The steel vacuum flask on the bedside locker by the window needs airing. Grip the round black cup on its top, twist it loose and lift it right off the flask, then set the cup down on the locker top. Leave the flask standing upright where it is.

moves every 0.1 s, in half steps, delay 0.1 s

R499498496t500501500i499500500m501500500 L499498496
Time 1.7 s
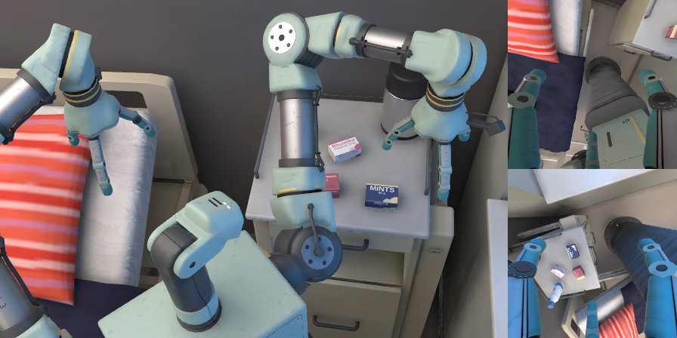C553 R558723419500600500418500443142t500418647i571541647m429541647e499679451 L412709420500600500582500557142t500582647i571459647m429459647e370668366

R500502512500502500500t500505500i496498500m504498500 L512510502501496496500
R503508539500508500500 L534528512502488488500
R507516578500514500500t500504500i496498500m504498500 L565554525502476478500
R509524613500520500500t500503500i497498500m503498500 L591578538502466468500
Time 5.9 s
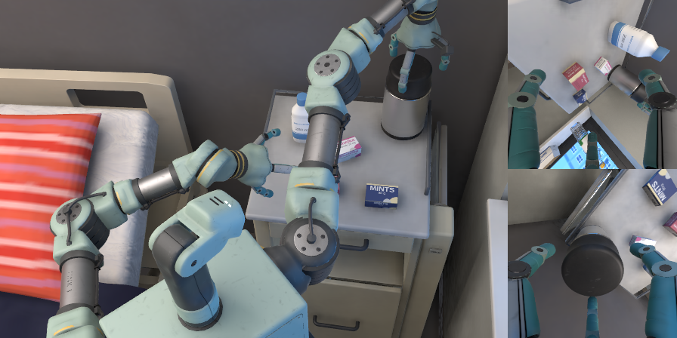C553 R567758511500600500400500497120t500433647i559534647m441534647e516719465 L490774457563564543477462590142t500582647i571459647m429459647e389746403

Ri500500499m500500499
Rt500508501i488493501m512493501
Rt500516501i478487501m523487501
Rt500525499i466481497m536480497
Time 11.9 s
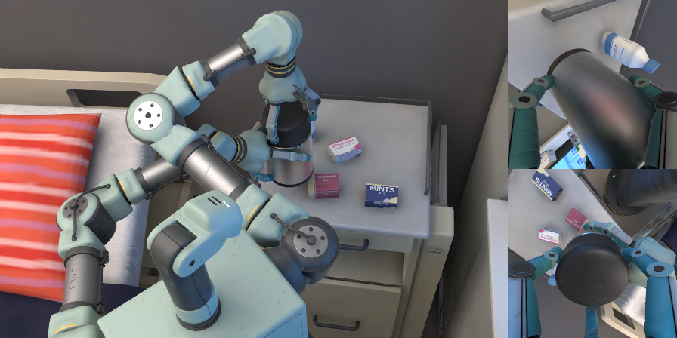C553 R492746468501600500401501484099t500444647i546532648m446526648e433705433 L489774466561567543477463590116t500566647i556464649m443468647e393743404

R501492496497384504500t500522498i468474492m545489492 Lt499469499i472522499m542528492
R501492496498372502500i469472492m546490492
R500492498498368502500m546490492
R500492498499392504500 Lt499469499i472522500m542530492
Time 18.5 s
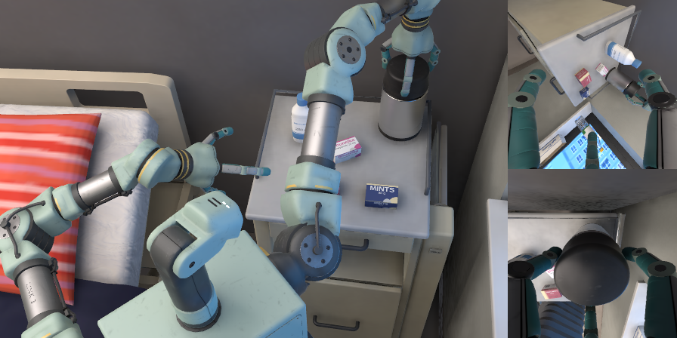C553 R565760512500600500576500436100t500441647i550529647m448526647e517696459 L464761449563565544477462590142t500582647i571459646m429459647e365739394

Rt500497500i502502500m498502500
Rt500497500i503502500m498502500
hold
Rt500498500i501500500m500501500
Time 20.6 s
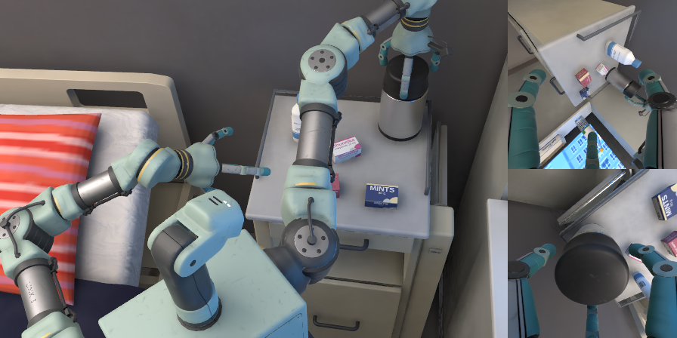C553 R564760511500600500400500493118t500433646i558533646m442533647e512715465 L464761449563564544477462589142t500582647i571459646m429459647e365739394

R501496496500634500500
R499496496500634500500
R499496496500634500500
R499496494500634500500e516522501
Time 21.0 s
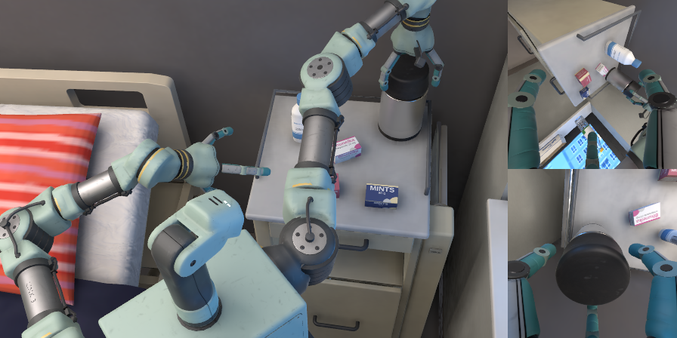C553 R564760511500600499430500571118t500433646i558533646m442533647e514721466 L464761449563564544477462590142t500582647i571459646m429459647e365739394

R499496496500634500500e511512498
R499496496502632500500e506504499
R499496496502622500500e504502499
R499496496500606500500t500502500i499500500m501500500
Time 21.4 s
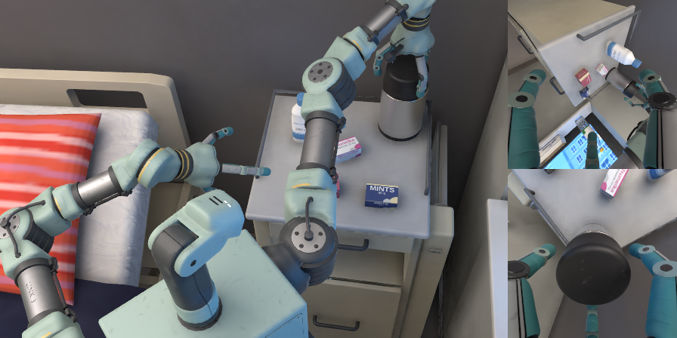C553 R564760511500600500488500599118t500433646i558533646m442533647e515722466 L464761449563564544477462590142t500582647i571459646m429459647e365739394

R499496496500582500500t500506501i494497501m506497501e508502499
R499496494500558500500t500505500i497498500m503498500
R499498494500534500500i496497500m504498500
Rt500501500i496498500m503498500
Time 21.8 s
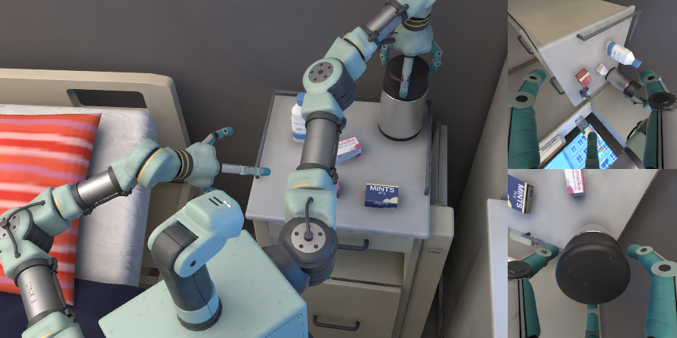C553 R564760511499600500534500594109t500438647i555531647m445531647e515722466 L464761449563564544477462589142t500582647i571459646m429459647e365739394

Rt500501500i496498500m504498500
Rt500502500i496498500m504498500
Rt500503500i500501500m504498500
Rt500504500m499500500
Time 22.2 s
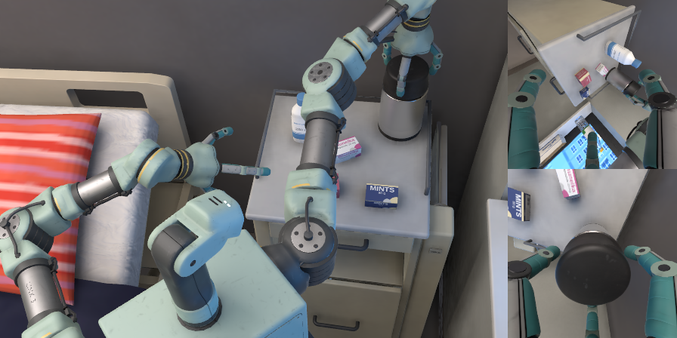C553 R564760511499600499538501593104t500440647i553530647m448530647e515723466 L464761449563564544477462590142t500582647i571459646m429459647e365739394

hold
Rt500501500
Rt500510500i484490500m516491499
Rt500522498i468481496m532482495
Rt500532495i458475490m542476489
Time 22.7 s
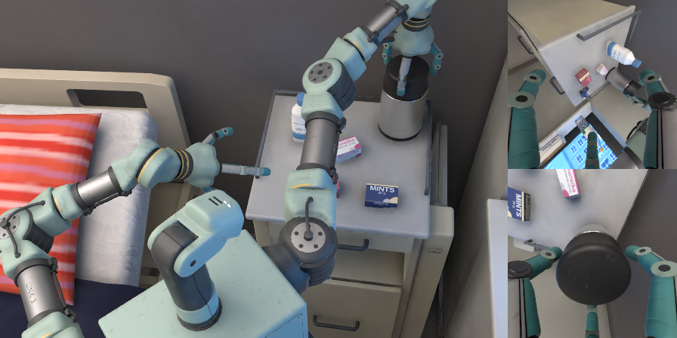C553 R564760511499600499538501593100t500443647i552530647m450529647e515723466 L464761449563564544477462590142t500582647i571459646m429459647e365739394

Rm540477490
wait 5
R499494496
hold
hold
R497494495
hold
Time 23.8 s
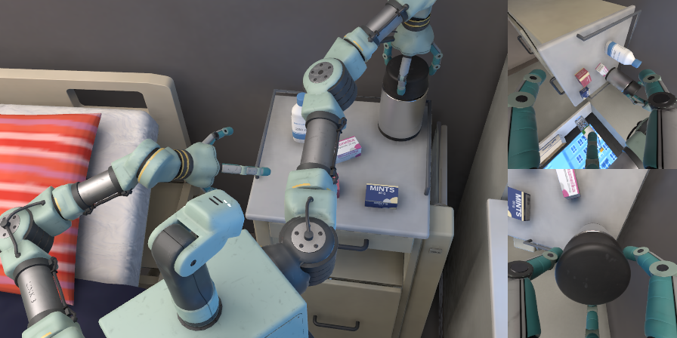C553 R564760511499600499538501593098t500444646i551529647m451528647e515722466 L464761449563564544477462590142t500582647i571459646m429459647e365739394

hold
R499506496
R499516496502498498500
R499518496502480500500
R498516498500458500500
R500516500500420500500
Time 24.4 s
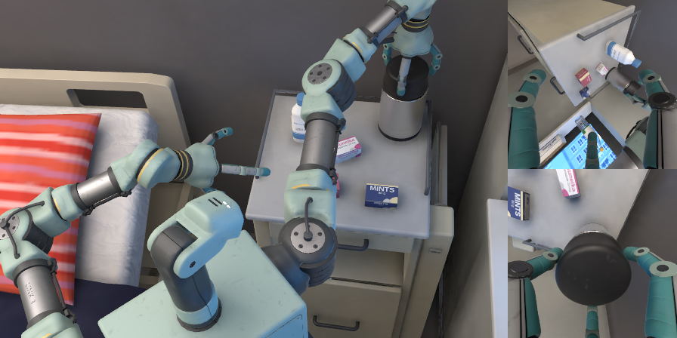C553 R564760511500600500533500594098t500445646i550530647m451529646e515723466 L464761448563564544477462589142t500582647i571459646m429459647e365739394

R502516500500390500500
R502516500500368500500
R502516500500360500500
R502516500500358500500
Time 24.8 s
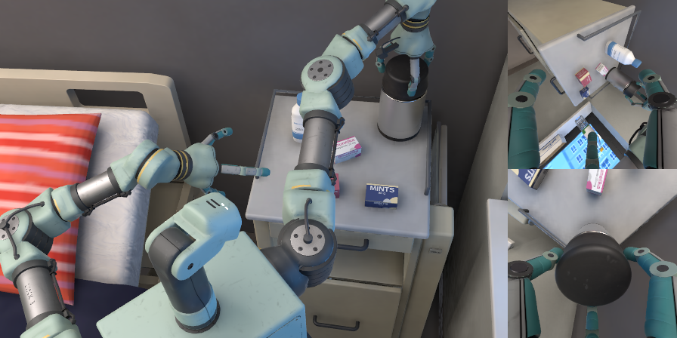C553 R564760511500600500475500597098t500444646i550530647m450528646e514718466 L464761449563564544477462589142t500582647i571459646m429459647e365739394

R502516500500358500500
R500516500500358500500e492468497
R500516500500358500500
R500516500500358500500
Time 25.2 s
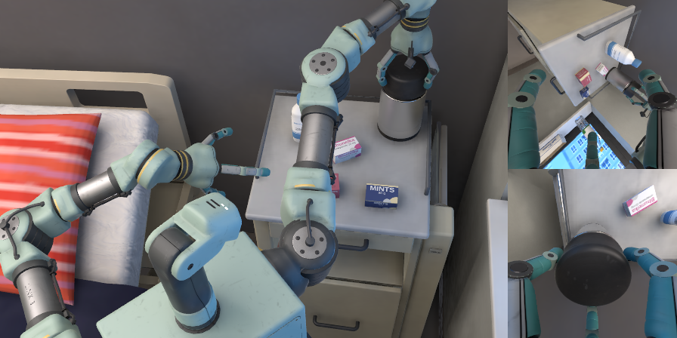C553 R564760511500600500413500550098t500444646i550530646m450528646e513711465 L464761449563564544477462589142t500582647i571459646m429459647e365739394

R500516500500358502500
R500516500500358502500
R500516500500358502500
R500516500500358500500
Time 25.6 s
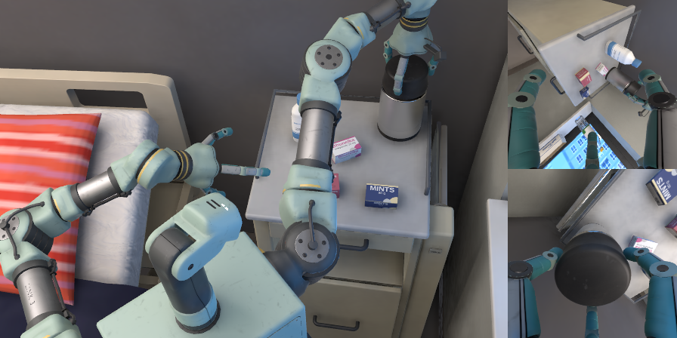C553 R564760512500600500404500473098t500444646i550530646m450528646e514705463 L464761448563564544477462589142t500582647i571459646m429459647e365739394

R498516498498358500500
R498516498498358500500
R498516498498358502500
R498516498498358502500
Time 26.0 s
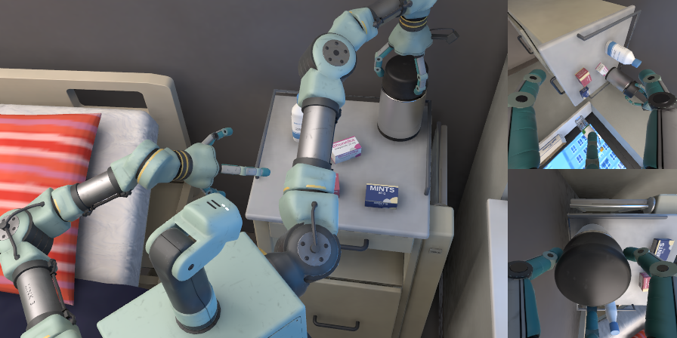C553 R564760512501600500452501412098t500444646i550530646m450528646e515700461 L464761449563564544477462589142t500582647i571459646m429459647e365739394

R499516496498358502500
R499516496500358500500e523472486
R501516496498360500500e527476482
R501516496498376500500e527482486
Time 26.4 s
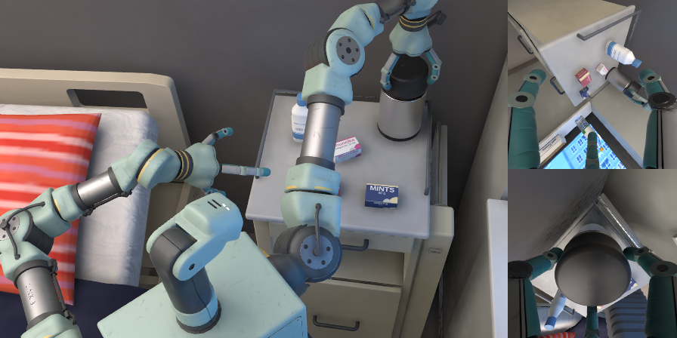C553 R564760511500600501530501404098t500444646i550530646m451528646e518694457 L464761449563564544477462589142t500582647i571459646m429459647e365739394

R501514496498396500500
R501498496498432500500
R501478496
R501454496
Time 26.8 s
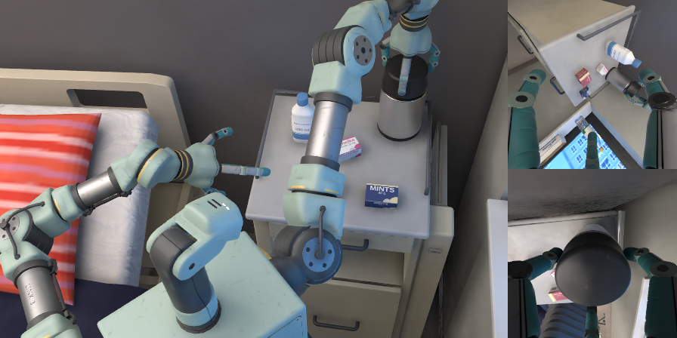C553 R564759511500600501575501434098t500444646i550530647m450528646e522691455 L464761449563564544477462589142t500582647i571459646m429459647e365739394

R499430496
R497422493
R497430491
R497454491
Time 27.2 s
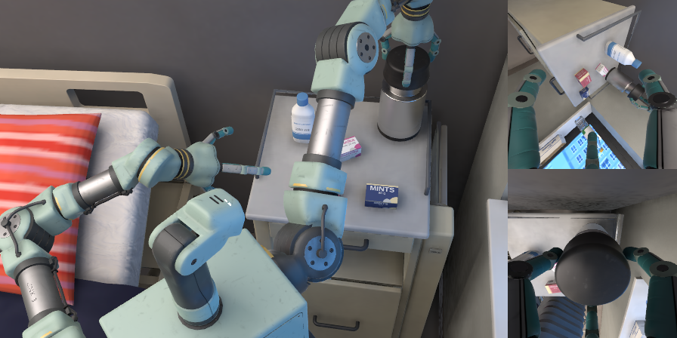C553 R564750512500600500577500436098t500444646i550529647m451528647e522688453 L464761449563564544477462590142t500582647i571459646m429459647e365739394

hold
hold
Ri460477490
hold
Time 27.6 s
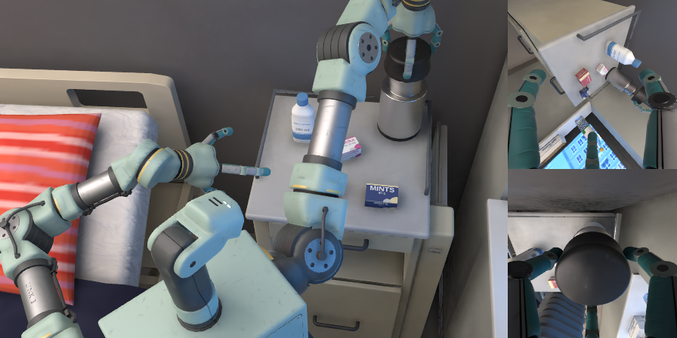C553 R564746511500600500577500436098t500444646i550529647m451528647e523687453 L464761449563564544477462590142t500582647i571459646m429459647e365739394

hold
R493492472500514500500
R487490447500528500500
R477490413500548500500
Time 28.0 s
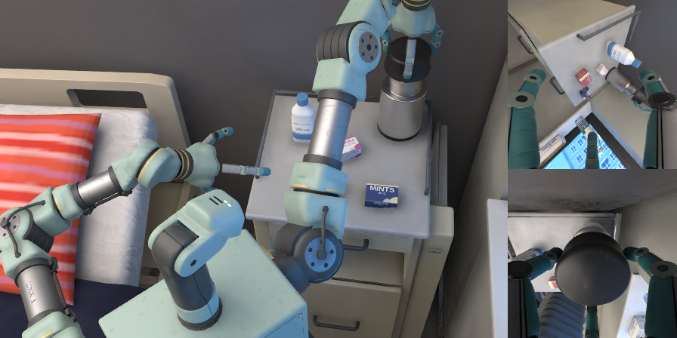C553 R563746510500600500575500433098t500444646i550529647m451528647e520684452 L464761449563564544477462590142t500582647i571459646m429459647e365739394

R470496389502562500500
R468512377502572500500
R469534375500578500500
R474564390498580500500
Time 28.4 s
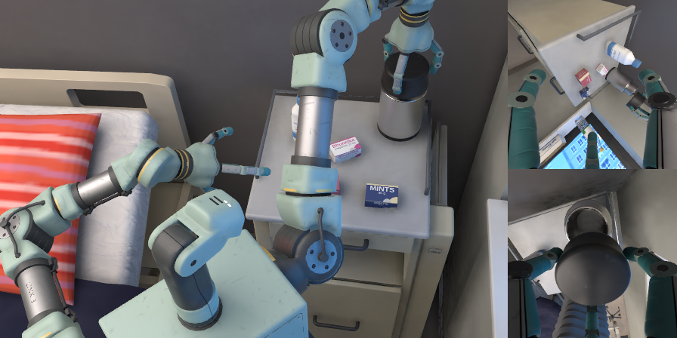C553 R559747493500600501548501412098t500444646i550529647m451528647e505673446 L464761449563564544477462589142t500582647i571459646m429459647e365739394

R479592411498580500500
R486612441498578500500
R490624462500578500500
R496630479500578500500i460478490m539476489
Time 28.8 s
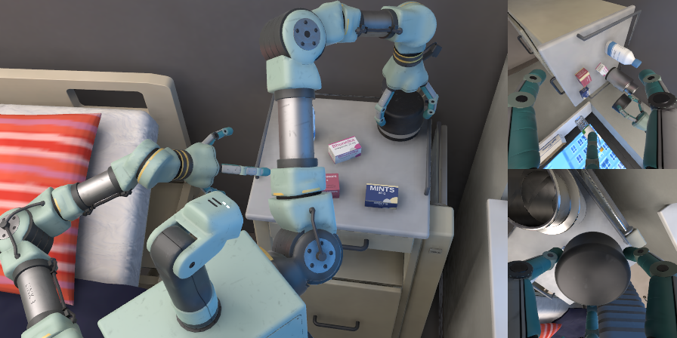C553 R556762480500600500504500400098t500444646i550529647m451528647e496680451 L464761449563564544477462590142t500582647i571459646m429459647e365739394

R498632487500578500500
R499622492500572500500
R501610494500566500500
R501592494500556500500
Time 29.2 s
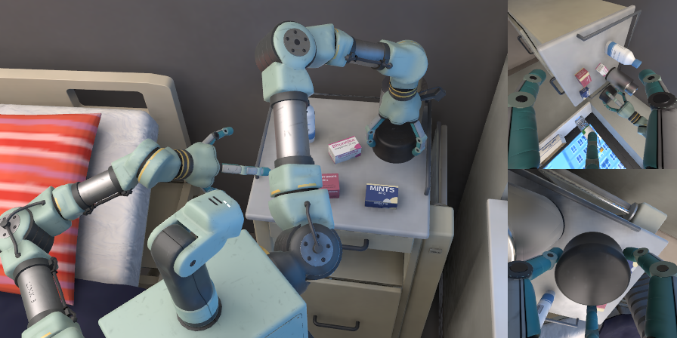C553 R555784478500600500461500408098t500444646i550530647m450527646e494697461 L464761449563564544477462590142t500582647i571459646m429459647e365739394

R499576496500546500500
R499560496500532500500
R499546496502522498500
R501530496502514498500
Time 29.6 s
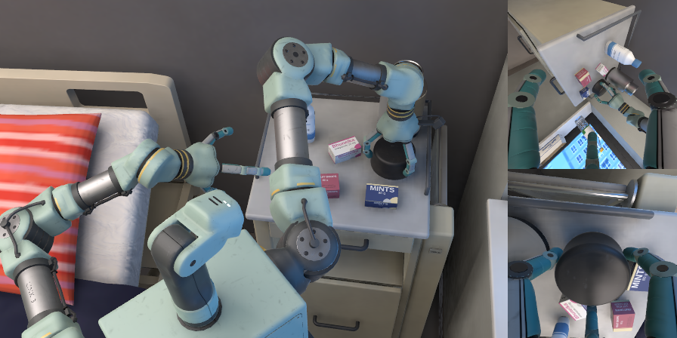C553 R555797478500600499439499421098t500444646i550530647m450527646e494708464 L464761449563564544477462589142t500582647i571459646m429459647e365739394

hold
R498502498500502500500
hold
hold
